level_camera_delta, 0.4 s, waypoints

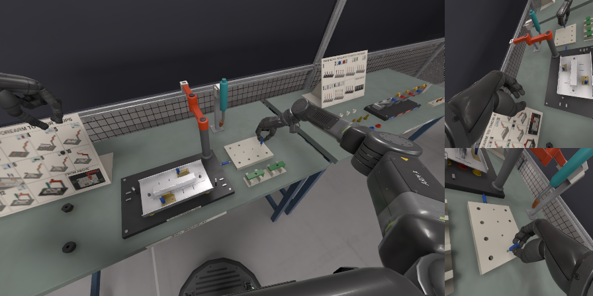R 198 545 566, -8 100 4, -93 -9 36, 3, tips 15 39 124, 24 58 125, 7 56 125, -10 41 57, -22 41 53. L -425 246 318, 0 100 0, -44 0 -90, 12, tips 15 -33 125, 24 -60 126, 6 -61 125, -10 -40 66, -22 -39 60. Base. Head -9 47. Camera 617, 0 73 68, 100 0 0

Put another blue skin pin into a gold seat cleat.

R451466448500509499497t501510496i499495498m500495498r500502498l500501499 L500500500500500500499t500500500r500500500l500500499 B500500500
